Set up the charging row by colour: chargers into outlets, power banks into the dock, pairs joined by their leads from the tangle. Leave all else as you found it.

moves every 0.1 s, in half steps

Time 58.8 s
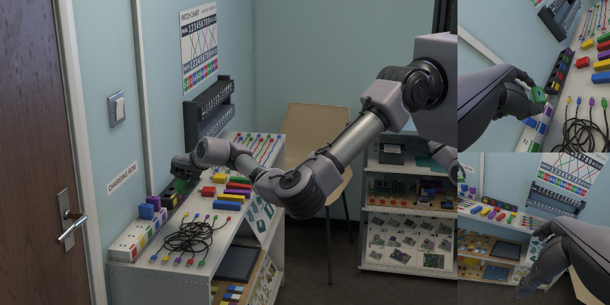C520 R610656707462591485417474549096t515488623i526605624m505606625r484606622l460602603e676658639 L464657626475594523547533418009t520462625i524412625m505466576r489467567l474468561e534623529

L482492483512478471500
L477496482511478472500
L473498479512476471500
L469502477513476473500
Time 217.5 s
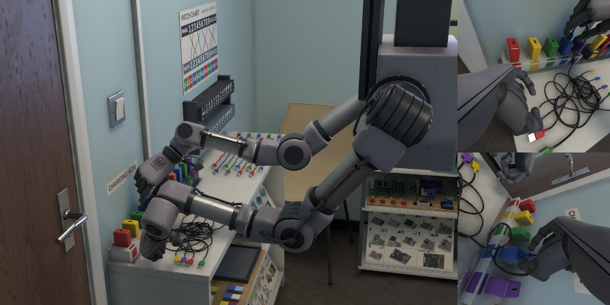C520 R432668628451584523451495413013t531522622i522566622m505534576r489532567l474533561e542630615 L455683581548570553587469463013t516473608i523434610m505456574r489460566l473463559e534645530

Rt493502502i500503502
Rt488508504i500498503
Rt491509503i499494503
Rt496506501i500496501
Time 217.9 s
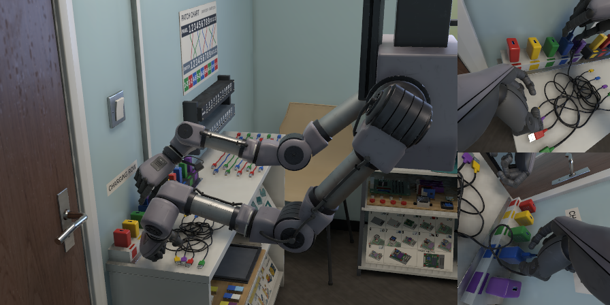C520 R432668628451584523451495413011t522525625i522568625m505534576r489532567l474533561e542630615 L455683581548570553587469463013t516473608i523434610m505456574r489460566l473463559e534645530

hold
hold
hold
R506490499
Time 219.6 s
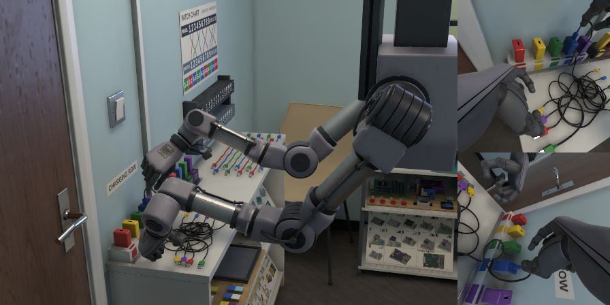C520 R439657622451586516451488414007t521528625i522566625m505534576r489532567l474533561e546635611 L455682577545574550589467469024t516480609i523427610m505456574r489460566l473463559e534645530

R510494456469496503500 L493480462476484503500t500511506i501490506
R508492452465496505500 L491476456474480504500t500511510i501490510
R509492454464496503500 L493478455476480503500t500510512i501491512
R511490453463496502500 L495476454476480503500i501494508
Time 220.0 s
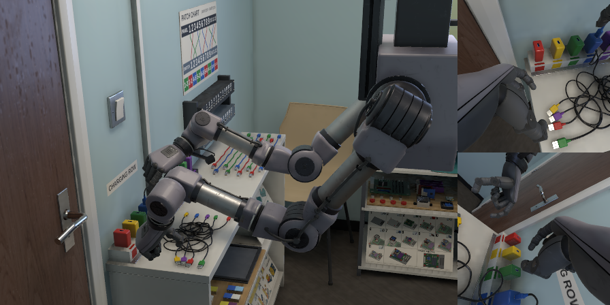C520 R441656612449586496453469417007t521528625i522566625m505534576r489532567l474533561e549638611 L453678569537583542593466485043t515493619i524414621m505456574r489460566l473463559e536646532

R510486456465496501500 L493476455474480504500t500502504
R514484458465496501500 L491474456474480504500t500501502
R515482460465494501500 L492476458475480502500
R515480460465494501500 L492474458476480503500t500501500
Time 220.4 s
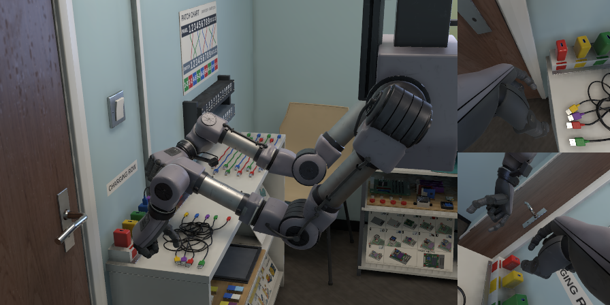C520 R444652602449582473456448427007t521528625i522566625m505534576r489532567l474533561e552641611 L451673559529590532594467506047t515495624i524412624m505456574r489460566l473463559e537645534

R515480464468494501500 L494476461476482503500
R514482470472494501500 L498480466481484503500
R512484478478496499500 L497484473485486502500
R506490487486498500500 L499490484
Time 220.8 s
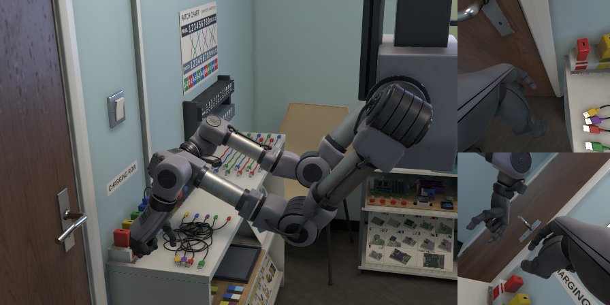C520 R447648594451574454458434438007t521528625i522566625m505534576r489532567l474533561e554643612 L450669551523595522593472523047t515496623i524412624m505456574r489460566l473463559e537644536

R501496494496498500500 L500496496496498500500
hold
R500500500
B500499500
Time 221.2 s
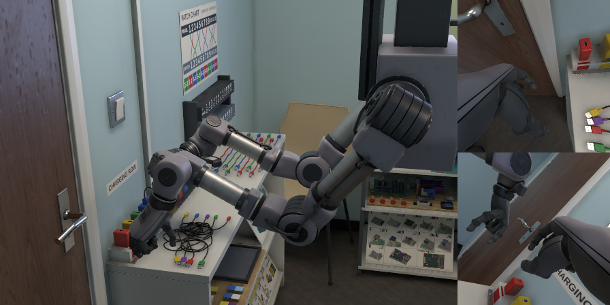C520 R447647594451574453459433438007t521528625i522566625m505534576r489532567l474533561e554643612 L450668550523595520593472524047t515496623i524412624m505456574r489460566l473463559e537644537

B497493500
B492482500
B486469500
B481458499
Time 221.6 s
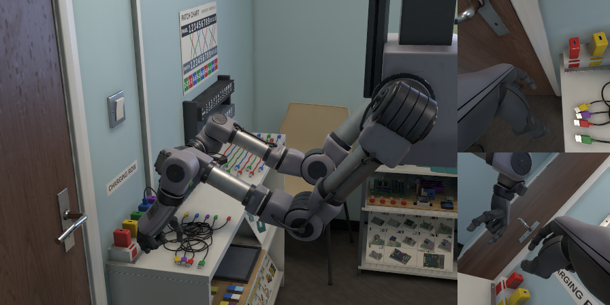C520 R453647601451574453459433438007t521528625i522566625m505534576r489532567l474533561e559643617 L456668558523595520593472523047t515496623i524412624m505456574r489460566l473463559e541644542

B478449499
B475443499
B474441500
B475444500
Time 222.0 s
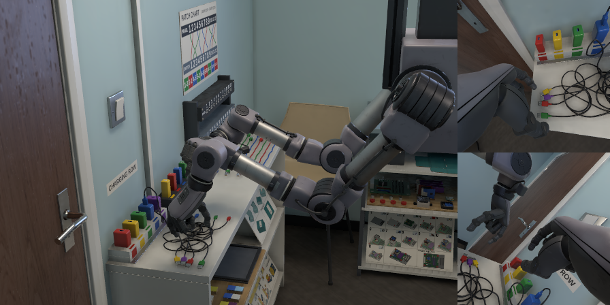C520 R470648623451574454459433438007t521528625i522566625m505534576r489532567l474533561e575643637 L473669579524595521593472523047t515496623i524412624m505456574r489460566l473463559e557644562

B477448500
B481457499
B485467499
B489477500
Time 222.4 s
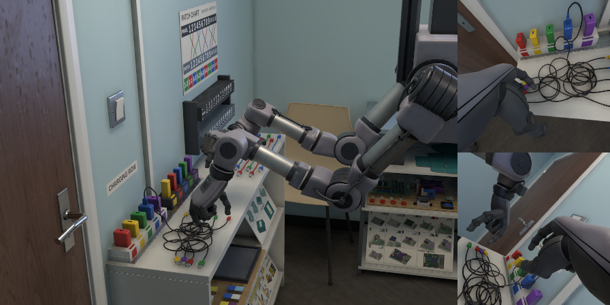C520 R482648638451574454459433438007t521528625i522566625m505534576r489532567l474533561e588643653 L485669594523595520593472523047t515496623i524412624m505456574r489460566l473463559e570644578

B495490500
hold
hold
hold
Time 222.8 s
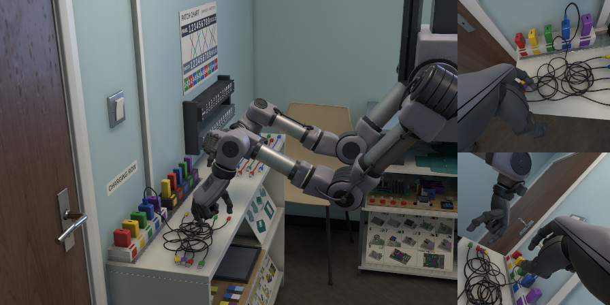C520 R482647638450573454459433438007t521528625i522566625m505534576r489532567l474533561e590643655 L485668594523595520593472523047t515496623i524412624m505456574r489460566l473463559e572644580

hold
hold
hold
hold
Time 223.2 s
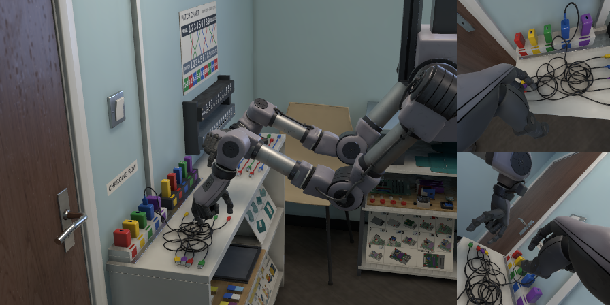C520 R483647638451574454459433438007t521528625i522566625m505534576r489532567l474533561e590643655 L485668594523595520593472523047t515496623i524412624m505456574r489460566l473463559e572644580

hold
R505510492491500501500 L480510491492492503500
R509522485481498500500 L459522481487486506500
R514532482476498499500 L442532472480480510500
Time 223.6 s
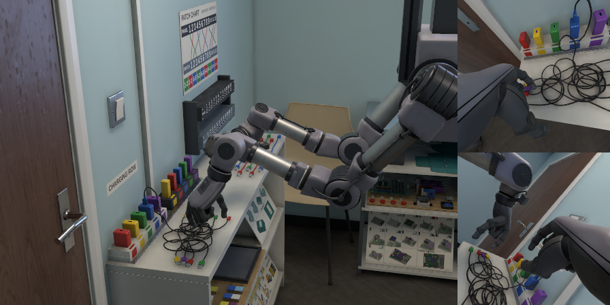C520 R484649636451570449459429442007t521528625i522566625m505534576r489532567l474533561e592644656 L481671593521596517592475529047t515496623i524412624m505456574r489460566l473463559e570643580

R516534480473498498500 L439542467479480511500
R514530482473498498500 L456552476484486508500
R512524485478498499500 L477554486490492506500
R506514491488500500500 L492536495
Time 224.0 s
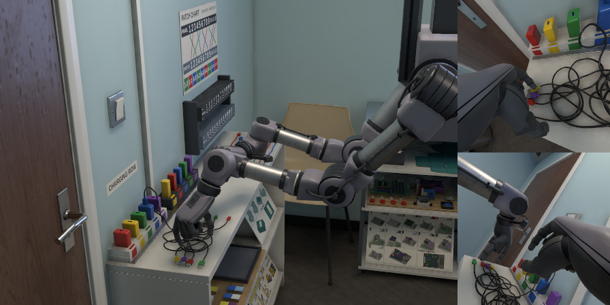C520 R487655632452560436459420456007t521528625i522566625m505534576r489532567l474533561e596647657 L472682587514599507590484541047t515496623i524412624m505456574r489460566l473463559e566641578

hold
hold
hold
hold
hold
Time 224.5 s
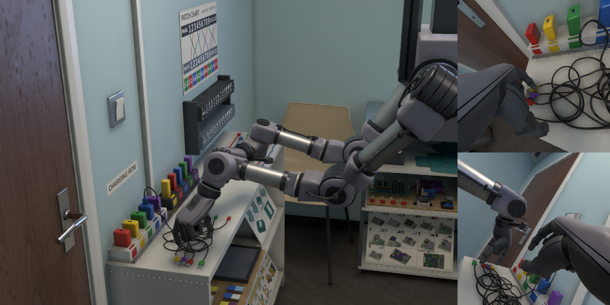C520 R487656632452559435459420457007t521528625i522566625m505534576r489532567l474533561e596647657 L471682587513599507590485542047t515496623i524412624m505456574r489460566l473463559e567641578

L500512500
L500524500500502500500
L500530500
L500526500
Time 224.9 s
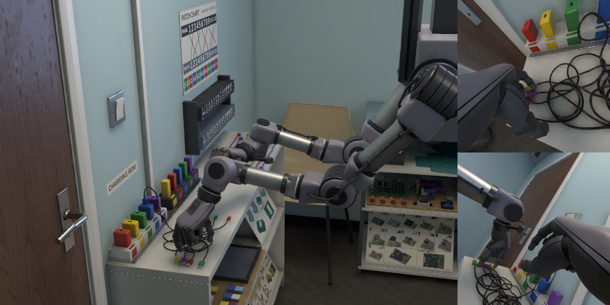C520 R487656632452559435459420457007t521528625i522566625m505534576r489532567l474533561e596647657 L471686587514599507590485541047t515496623i524412624m505456574r489460566l473463559e567642578

L500518500
L499510498
L493504497
L488500496
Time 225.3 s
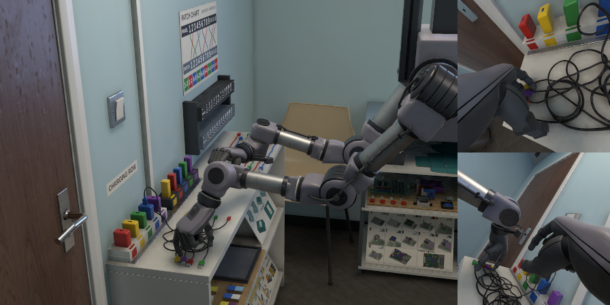C520 R487656632452559435459420457007t521528625i522566625m505534576r489532567l474533561e596647657 L471689587514599507590485541047t515496623i524412624m505456574r489460566l473463559e566642577

L483498496
L485500498
L486500500
L487500499
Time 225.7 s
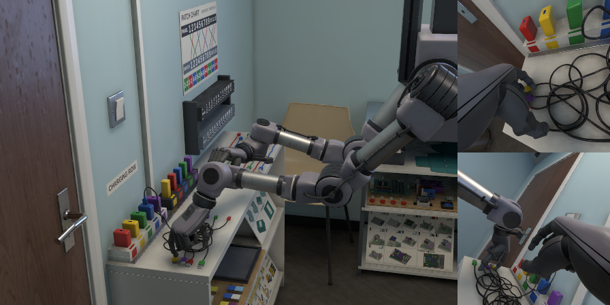C520 R487656632452559435459420457007t521528625i522566625m505534576r489532567l474533561e596647657 L468689586514599507590485541047t515496623i524412624m505456574r489460566l473463559e563640577

L485500498
L485500498
L486500500
L486500500
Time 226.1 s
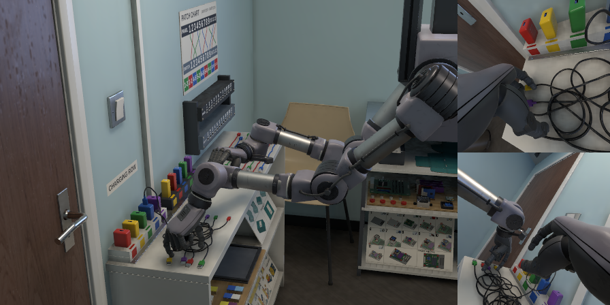C520 R487656632452559435459420457007t521528625i522566625m505534576r489532567l474533561e596647657 L465689586514599507590485541047t515496623i524412624m505456574r489460566l473463559e560637576

L486500500
L485500502
L485500502
L488498503
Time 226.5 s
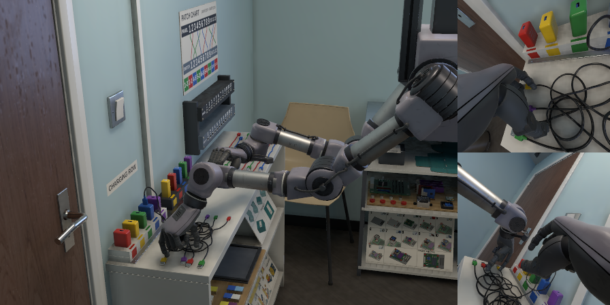C520 R487656632452559435459420457007t521528625i522566625m505534576r489532567l474533561e596647657 L462689586514599507590485541047t515496623i524412624m505456574r489460566l473463559e557634576

L494492501
L501486502
hold
L503496501
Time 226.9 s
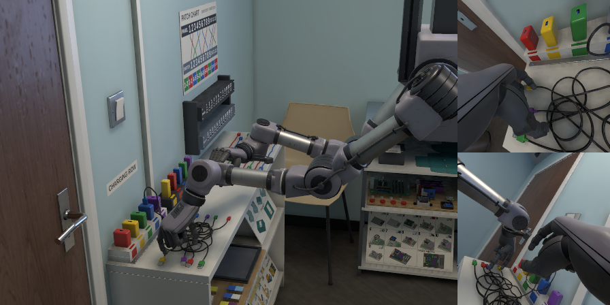C520 R487656632452559435459420457007t521528625i522566625m505534576r489532567l474533561e596647657 L461687586513599507590485541047t515496623i524412624m505456574r489460566l473463559e557634577

hold
hold
L493502497499506503500t500499498i500502498
L487502494500512504500t500495493i500505493
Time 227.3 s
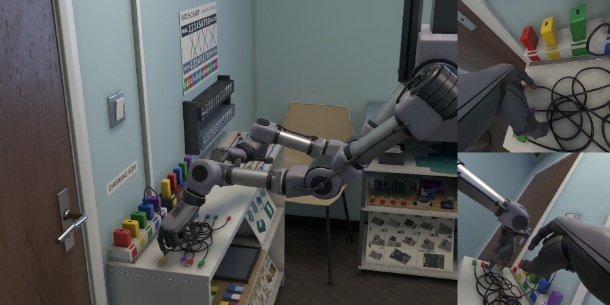C520 R487656632452559435459420457007t521528625i522566625m505534576r489532567l474533561e596647657 L461687586513599506591486540046t515495623i524413624m505456574r489460566l473463559e557634576

L485502491499514506500t500492489i499508489
R500500500 L485500491499514506500t500490488i499509488
L486502492499516506500t500490492i499509493
L486502492499516506500t500490496i499509497
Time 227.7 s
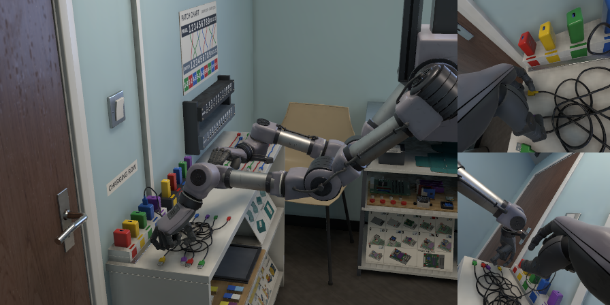C520 R487656632452559435459420457007t521528625i522566625m505534576r489532567l474533561e596647657 L457687584510599504595489529029t515484610i523424611m505456574r489460566l473463559e556634574

L486502492499516506500t500490499
L486502492500516504500t500495499i499506499
L486502492500514504500i499505500
L485502491499514506500i500503500
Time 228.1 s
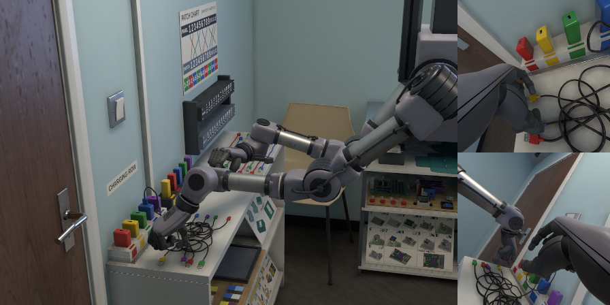C520 R487656632452559435459420457007t521528625i522566625m505534576r489532567l474533561e596647657 L454688583507600503598493518016t515476608i523433610m505456574r489460566l473463559e555634572

L486502492500514507500t500499500
L487502491500514507500t500498500
L487502491499516506500i500504499
L486502492499516506500t501492497i499510495m500500498r500500498l500500498
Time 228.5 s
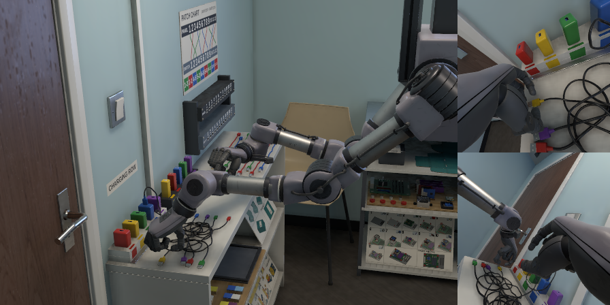C520 R487656632452559435459420457007t521528625i522566625m505534576r489532567l474533561e596647657 L451688581503600501600497507014t516474608i523435610m505456574r489460566l473463559e554634570

L485502491500514504500t500501500i500500499m500500501r500500501l500500501
L485502491499514506500t500501501i501496501r500500501l500500501
L486502492499516506500l500500501
L489502493500514504500
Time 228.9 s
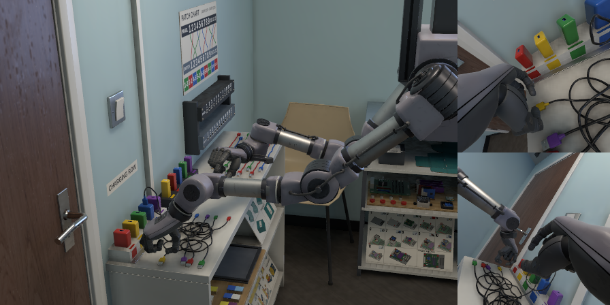C520 R487656632452559435459420457007t521528625i522566625m505534576r489532567l474533561e596647657 L448689579499600501600501496013t516473608i523435609m505456575r489460566l473463560e553633568

L492500495500508504500
L496500498
hold
hold
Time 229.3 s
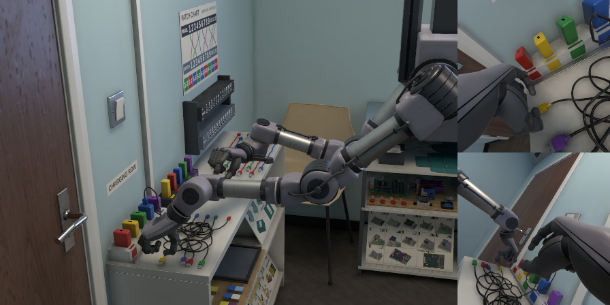C520 R487656632452559435459420457007t521528625i522566625m505534576r489532567l474533561e596647657 L447689579497600501600503493013t516473609i523435609m505456575r489460566l473463560e552633567

L502506499499492498500
L505514497499484498500
L508518497500480500500
L510518496500480500500
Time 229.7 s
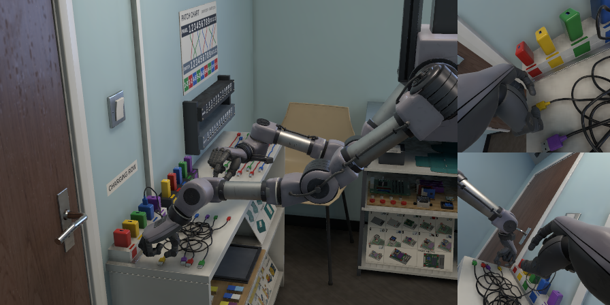C520 R487656632452559435459420457007t521528625i522566625m505534576r489532567l474533561e596647657 L448691578498600500600502502013t516473609i523435609m505456575r489460566l473463560e553633568

R500500500 L505518497
L502518499
L500514500500500500500
L500510500
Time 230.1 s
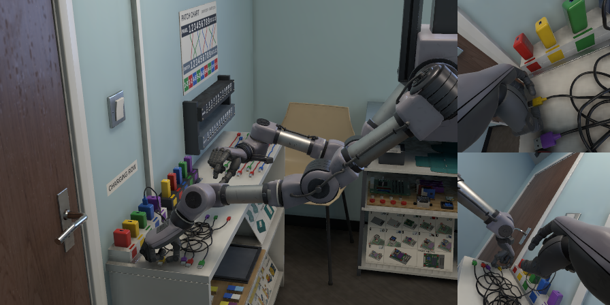C520 R487656632452559435459420457007t521528625i522566625m505534576r489532567l474533561e596647657 L448694578498600500600502507013t516473609i523435609m505456575r489460566l473463560e553633568

L500506500
hold
hold
Lt500496500i500503500
Lt500494500i500504500
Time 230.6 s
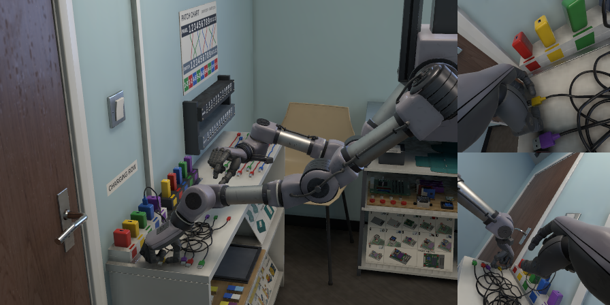C520 R487656632452559435459420457007t521528625i522566625m505534576r489532567l474533561e596647657 L448695578498600500600502507012t516472608i523435609m505456575r489460566l473463560e553633568

Li500504500
Li500504500
Li500504500
Li500505500
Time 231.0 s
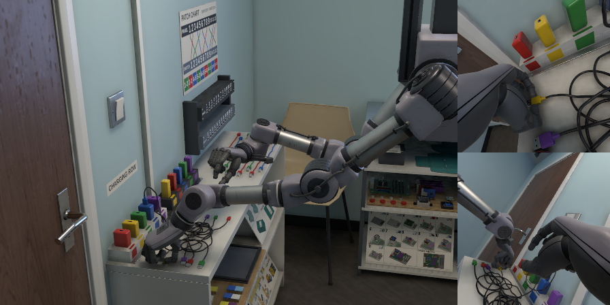C520 R487656632452559435459420457007t521528625i522566625m505534576r489532567l474533561e596647657 L448695578498600500600502507005t516468608i522439609m505456575r489460566l473463560e553633568

Lt500501499i500501499m500500499
Lt500499499i500502498m500500497r500500497l500500498
Lt500498499
Lt501496499i500504499m500500497r500500497l500500497
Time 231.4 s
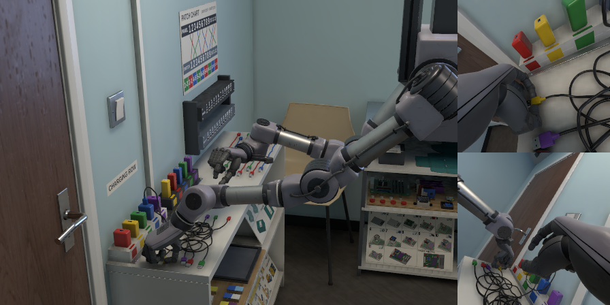C520 R487656632452559435459420457007t521528625i522566625m505534576r489532567l474533561e596647657 L448696578498600500600502507005t516468607i522441609m505456572r489460563l473463558e553633568

Lm500500497r500500497
Lm500500497l500500498
Lm500500497r500500497l500500498
L500494500t500494499i499505498m500500497r500500497l500500498
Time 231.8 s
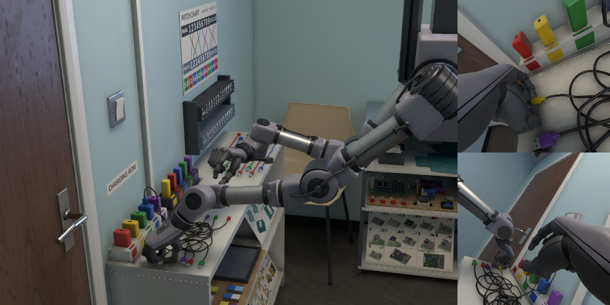C520 R487656632452559435459420457007t521528625i522566625m505534576r489532567l474533561e596647657 L448695578498600500600502507004t516468607i522442609m505456568r489460560l473463555e553633568

L500484500t500494498m500500497l500500498
L500472500502498499500t501493498i500506497m500500497r500499498l500499498
L499466498505498497500i499507497m500500497r500499498l500499498
L498470497511496491500
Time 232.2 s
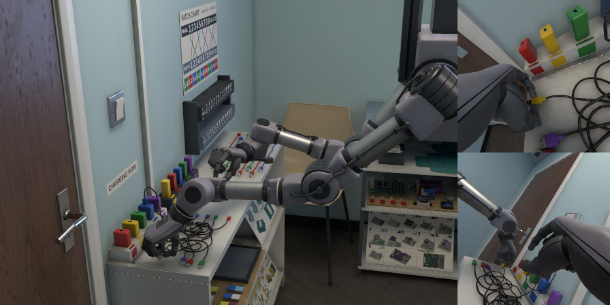C520 R487656632452559435459420457007t521528625i522566625m505534576r489532567l474533561e596647657 L448691578499600502600501508003t515467608i522442610m505456565r488459557l473462553e553634568

L496482493521492484500m500499498r500499499l500499499
L494492494524490482500l500499499
L498496497523490483500
L500496500518492487500
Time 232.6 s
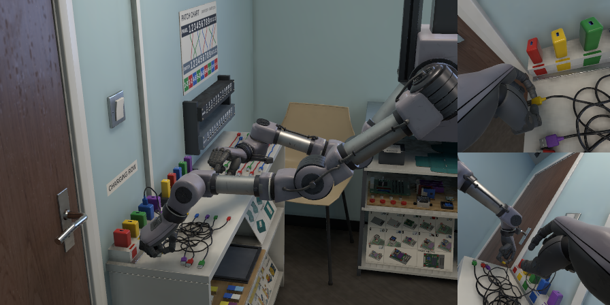C520 R487656632452559435459420457007t521528625i522566625m505534576r489532567l474533561e596647657 L448688577511598519598487514004t515467608i522442610m505455563r488458556l472461552e548629565

hold
hold
hold
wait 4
L499502498
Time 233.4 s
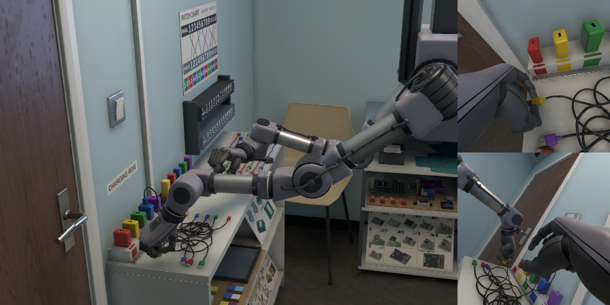C520 R487656632452559435459420457007t521528625i522566625m505534576r489532567l474533561e596647657 L448688578512597521598485515004t515467608i522442610m505455563r488458556l472461551e547628564

hold
hold
L500498500
hold
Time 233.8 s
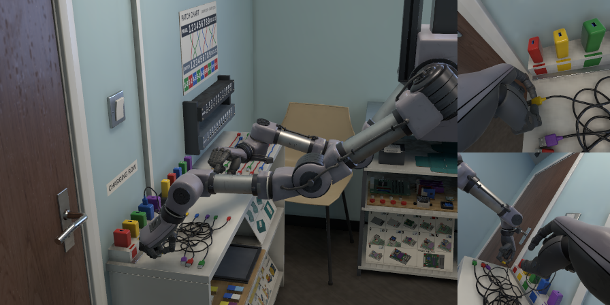C520 R487656632452559435459420457007t521528625i522566625m505534576r489532567l474533561e596647657 L448688577512597521598485515004t515467608i522442610m505455563r488458556l472461551e547628564

L503500501
L504500502 B501502500
L506500506 B502503500
L504500507 B502505500
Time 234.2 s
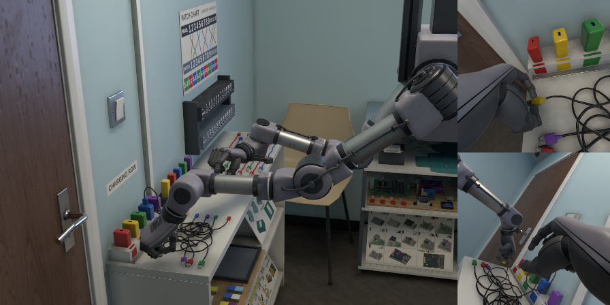C520 R486656631452559435459420457007t521528625i522566625m505534576r489532567l474533561e596647656 L449688577512597521598485515004t515467608i522442610m505455563r488458556l472461551e547629564

L506500510 B502506500
L510500512 B503507500
L513500513 B504508500
L513500518 B505510500
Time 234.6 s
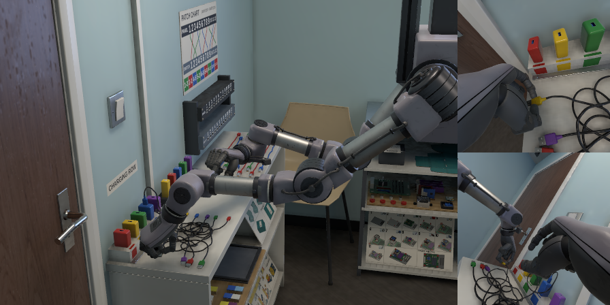C520 R485656629452559435459420457007t521528625i522566625m505534576r489532567l474533561e594647654 L449688578512597521598485515004t515467608i522442610m505455563r488458556l472461551e548631563

L515500516 B506511500
L518500517 B506512500
L518500522 B506513500
L519500523 B506514500
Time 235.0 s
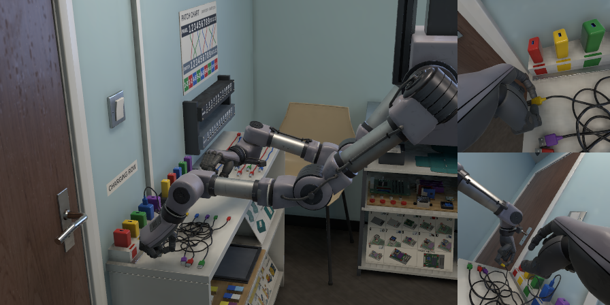C520 R481656625452559435459420457007t521528625i522566625m505534576r489532567l474533561e590647650 L448688577512597521598485515004t515467608i522442610m505455563r488458556l472461551e547634561

L521500522 B507514500
L520498525 B507515500
L521500527 B508516500
L522500524 B508516500
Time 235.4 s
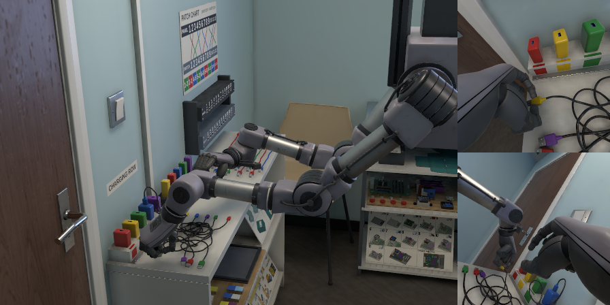C520 R476656619452559435459420457007t521528625i522566625m505534576r489532567l474533561e585647644 L448688577512597521598485515004t515467608i522442610m505455563r488458556l472461551e547637558

L521500522 B507515500
L523502526 B507515500
L523500526 B507514500
L522502524 B507514500
